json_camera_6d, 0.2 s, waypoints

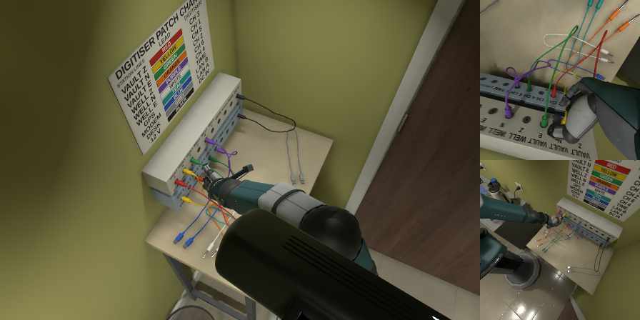R -111 38 1089, -53 -59 61, 1 71 70, 11, tips 17 28 107, 17 66 107, 6 44 75. Base. Camera 2004, -4 -57 -82
{"arm": {"position": [-0.111, 0.038, 1.089], "rotation": [0.849, -0.379, 0.367, 0.011, 0.709, 0.705], "gripper": 0.011, "thumb": [0.017, 0.028, 0.107], "index": [0.017, 0.066, 0.107], "middle": [0.006, 0.044, 0.075]}, "base": [0.000, 0.000, 0.000]}

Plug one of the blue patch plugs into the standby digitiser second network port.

{"arm": {"position": [-0.107, 0.038, 1.080], "rotation": [0.873, -0.308, 0.379, -0.032, 0.738, 0.674], "gripper": 0.012, "thumb": [0.018, 0.027, 0.107], "index": [0.017, 0.066, 0.107], "middle": [0.006, 0.044, 0.075]}, "base": [0.000, 0.000, 0.000]}
